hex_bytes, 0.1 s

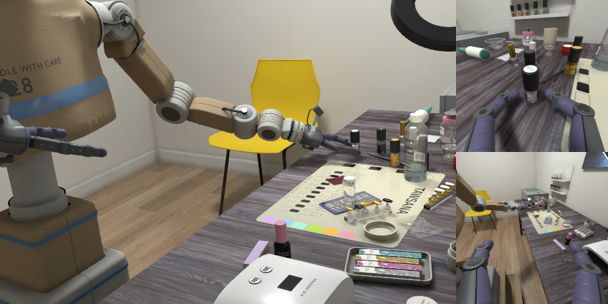R -275 236 844, 71 34 61, 64 4 -77, 126, tips 0 -74 146, 0 74 147. L 300 472 1385, 94 35 -5, -5 0 -100, 43, tips 0 30 146, 0 -29 147. Camera 496, -3 31 95, 100 9 0

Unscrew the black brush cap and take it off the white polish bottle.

8008008008008008000008008008008008008008037FF804800800800BB48007DF800800820800
